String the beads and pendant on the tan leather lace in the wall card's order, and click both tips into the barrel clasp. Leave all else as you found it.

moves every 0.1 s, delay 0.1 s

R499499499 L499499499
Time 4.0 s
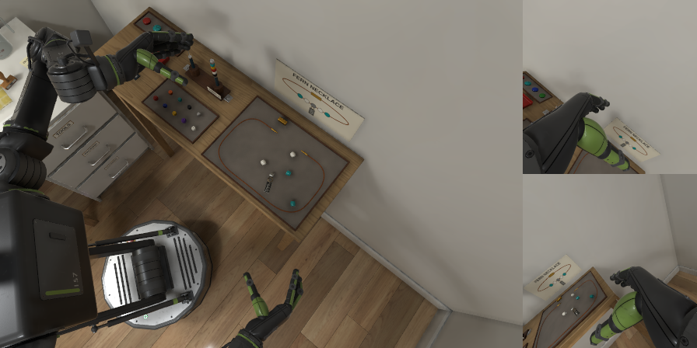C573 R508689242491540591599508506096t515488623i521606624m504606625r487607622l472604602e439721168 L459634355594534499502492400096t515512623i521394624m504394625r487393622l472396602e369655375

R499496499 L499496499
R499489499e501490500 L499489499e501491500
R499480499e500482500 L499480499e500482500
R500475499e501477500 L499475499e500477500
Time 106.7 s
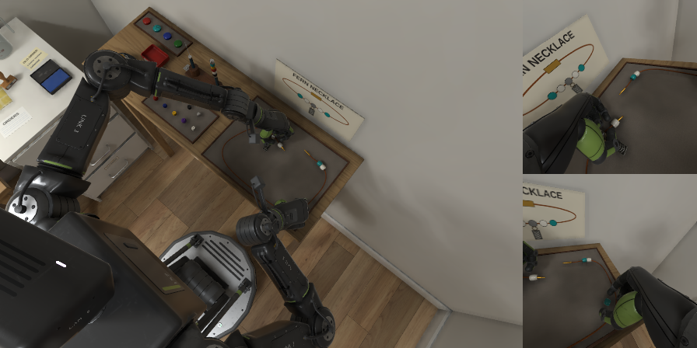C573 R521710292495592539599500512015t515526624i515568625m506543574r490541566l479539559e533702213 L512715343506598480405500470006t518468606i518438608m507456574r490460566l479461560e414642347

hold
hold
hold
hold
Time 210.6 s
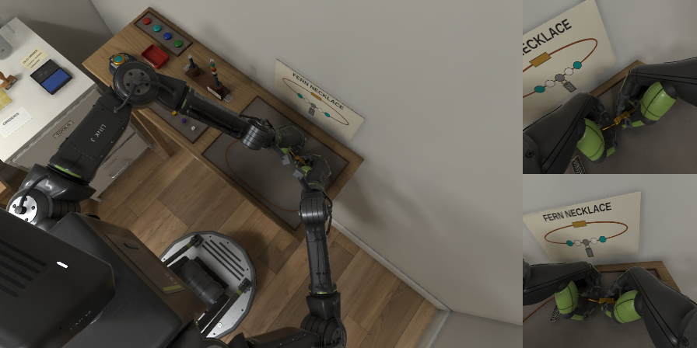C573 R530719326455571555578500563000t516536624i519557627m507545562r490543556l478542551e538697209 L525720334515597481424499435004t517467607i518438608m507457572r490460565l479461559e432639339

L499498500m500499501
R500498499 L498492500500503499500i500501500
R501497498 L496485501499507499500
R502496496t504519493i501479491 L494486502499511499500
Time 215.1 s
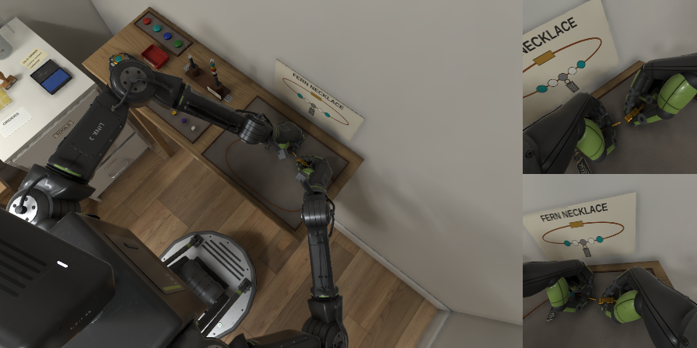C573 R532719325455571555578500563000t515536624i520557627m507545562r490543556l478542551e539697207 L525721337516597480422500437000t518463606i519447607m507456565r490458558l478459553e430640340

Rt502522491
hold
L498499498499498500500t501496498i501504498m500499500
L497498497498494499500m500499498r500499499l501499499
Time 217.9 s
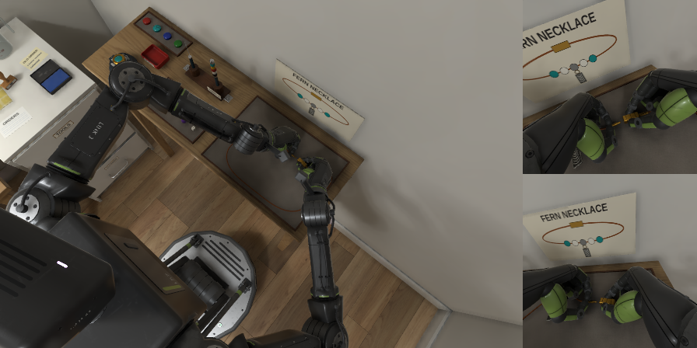C573 R532719325455571555578500563000t516536624i516557626m507545562r490543556l478542551e539697207 L524720334526594478436499423000t518463606i519448607m507455563r490457556l478458551e427643342

L502499502501509501500e503494498
L502499501501509501500
L501499501
hold
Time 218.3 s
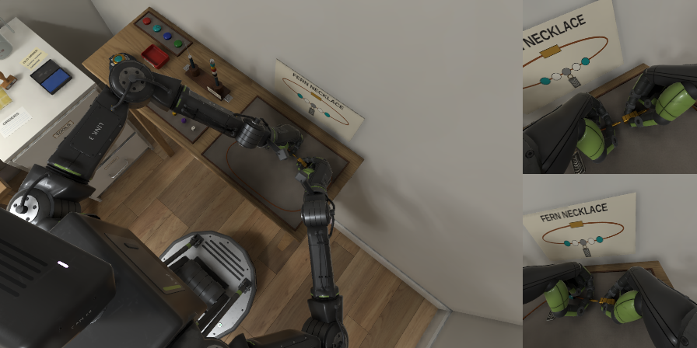C573 R532719325455571555578500563000t516536624i516557626m507545562r490543556l478542551e539697207 L525720335522595477428500431000t518463606i519448607m507455563r490457556l478458551e428642341

L499499500
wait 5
L499499498
L500499496
L501499496
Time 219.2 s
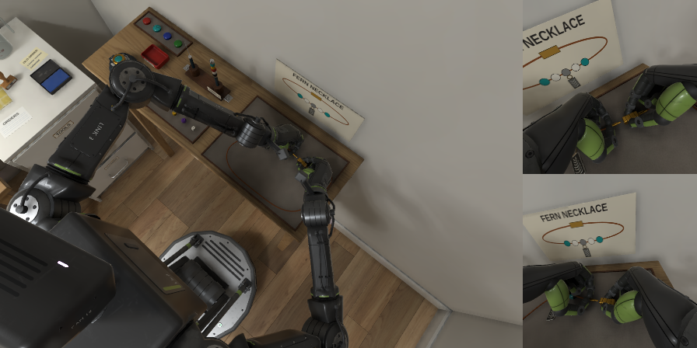C573 R532719325455571555578500563000t516536624i516557626m507545562r490543556l478542551e539697207 L525720335522595477428500431000t518463606i519448607m507455563r490457556l478458551e428642341

L501499497
hold
L500498498
L500499499
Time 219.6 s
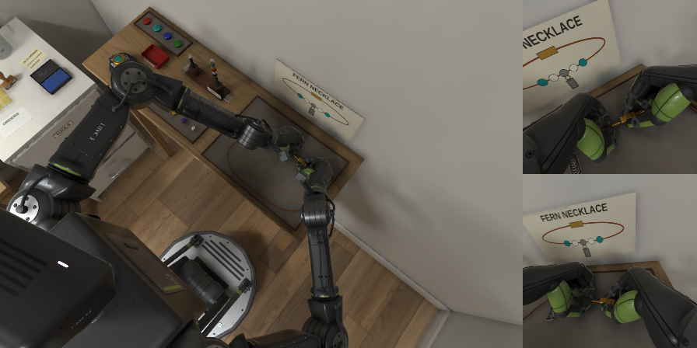C573 R532719325455571555578500563000t516536624i516557626m507545562r490543556l478542551e539697207 L526721334522595477428499431000t518463606i519448607m507455563r490457556l478458551e429642341

L501500499
L500500499
L499500498
L499499498t501494497i501506497
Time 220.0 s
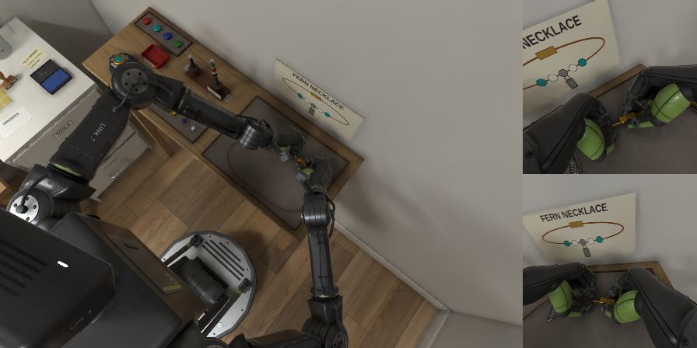C573 R532719325455571555578500563000t516536624i516557626m507545562r490543556l478542551e539697207 L526721334522595477428499431000t517462606i519448607m507455563r490457556l478458551e430642341

L499498498t501496498i501504498
L500498498t501495498i501505497
L501499497t501494497i501506496
L502499496t502493496i502507495
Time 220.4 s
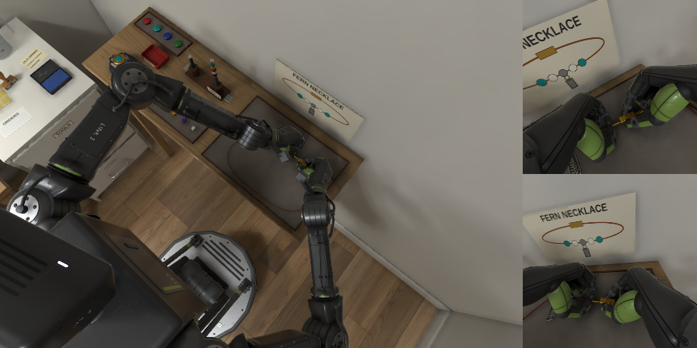C573 R532719325455571555578500563000t516536624i516557626m507545562r490543556l478542551e539697207 L526721333522595477428500431000t518462606i519448607m507455563r490457556l478458551e429642341

L502499496t502491496i502508495
Lt502490495i501510494
Lt501489494
hold
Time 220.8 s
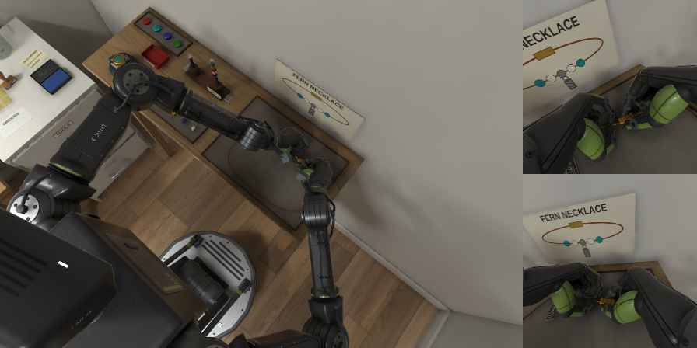C573 R532719324455571555578500563001t515535624i516556626m507545562r490543556l478542551e539697206 L527721333522595477428499430000t517461605i523447608m507455563r490457556l478458551e430642340

Li502511493
Lt503491495i502509494l501500499
Lt503490495i502510494
Rt503528488i505473487m500500501 Lt503489494i502511493
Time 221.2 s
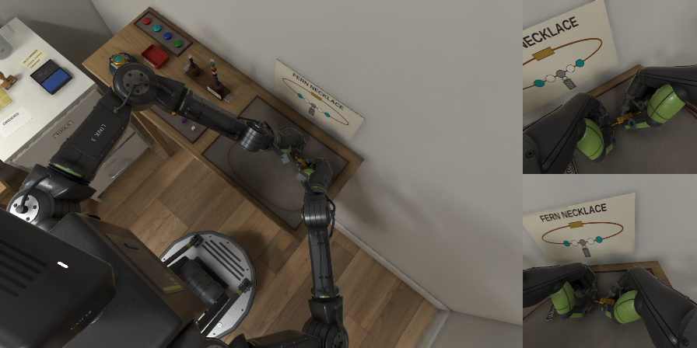C573 R532719324455571555578500563001t515535624i516556626m507545562r490543556l478542551e539697206 L527721332522595477428499431000t516461605i519448607m507455563r490457556l478458551e430642340

R498500500500501500500t506540479i509461476l500500501 L501499498499498499500t505482488i504517487r500501501l500500501
R497500500501503500500t507544475i510458472 L502499496498497498500t505478484i505521483r500500501
R497500500501504500500 L502499495498496498500
R496500500500504500500i510457471 L501498494498496498500t506477483i505521482r500500499
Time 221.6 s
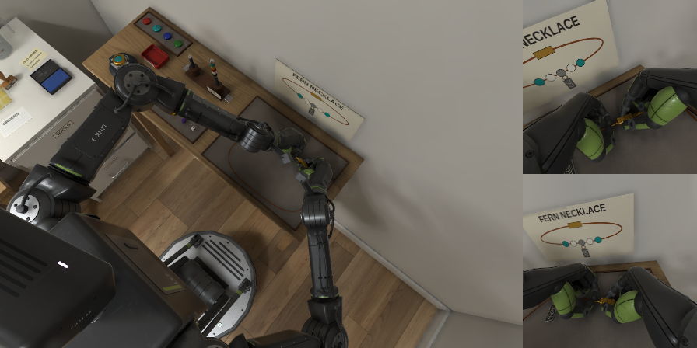C573 R532719324457570557580500561000t515537624i516557626m507545563r490543556l478542551e538698206 L527721332524594476430499428000t515461606i519448608m507455563r490457557l478458552e430644340

R496500501500504500500t507542475l500500499 L501499493498497498500r500500499l500500499
R496500501500503500500 L502499493499498498500
L503499492499499499500
Rt508540476i510455469 L503498492
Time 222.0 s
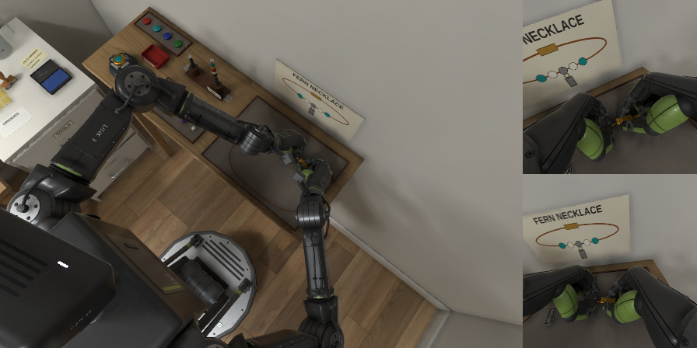C573 R532718324460571558582500557000t514538623i516558626m507546563r490543556l478542551e537699206 L528721331527593476434500425000t515461606i519448608m507455563r490457556l478458551e430645340

R496501502500500500500 L502498493
hold
Rt510538478i511453469
hold
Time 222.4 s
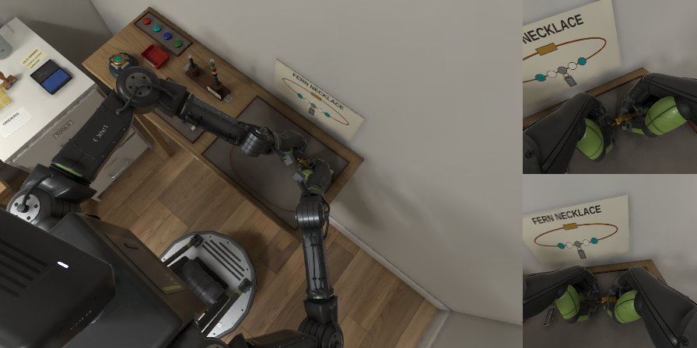C573 R532718324460571559583500556000t512540623i516560626m507546563r490543556l478542551e537699206 L528721331527593476434499424000t515461606i519448608m507455563r490457556l478458551e431645340

hold
hold
hold
R496501503500498500500 L502497494502502502500
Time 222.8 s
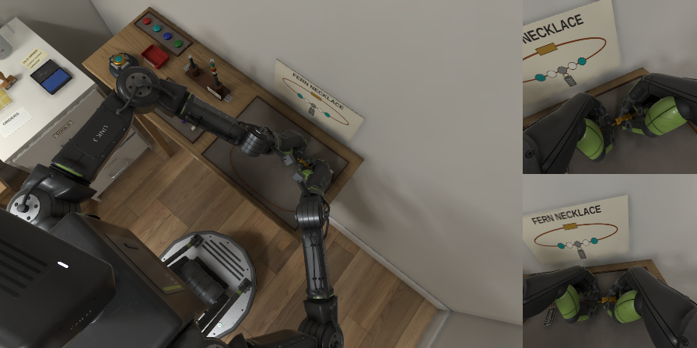C573 R532718324460571559583500556000t513540623i516560626m507546563r490543556l478542551e537699206 L528721331527593475434499424000t515461606i519448608m507455563r490457556l478458551e431645340

R497501503500496500500 L502497494504504504500
R497501503501495500500 L503497494501506501500e501505500
R497501503501495500500 L503499494496506496500e493512504
R495501503500499500500 L501500494493501493500
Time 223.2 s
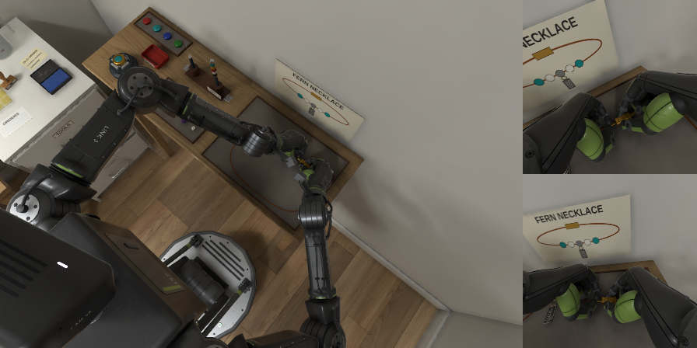C573 R533718324458571557580500560000t513540623i515560626m507546563r490543556l478542551e538697206 L529721331524594476431499428000t515461606i519448608m507455563r490457556l478458551e430647340

R493501503500504500500t508539477i510454471 L499499493493496493500
R492501502500507500500 L499498493497494497500
R493502502500507501500 L500498492502494501500
R495503502500503501500e498503504 L502498493505498505500
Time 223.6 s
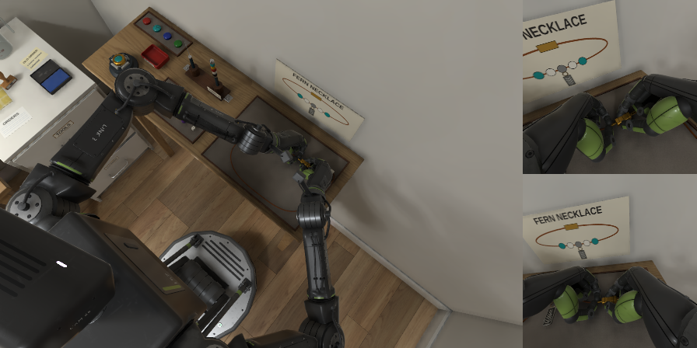C573 R532718324462571559584499555000t510542622i516560626m507546563r490543556l478542551e536700207 L529721330531591473436499424000t515461606i519448608m507455563r490457556l478458551e429649341

R497503502500498500500 L503497494506502506500
R498503502500497500500 L503497495502504502500
R497504502500498500500 L502498495498503498500
R496504502t514535479i509453470 L500499496497502497500
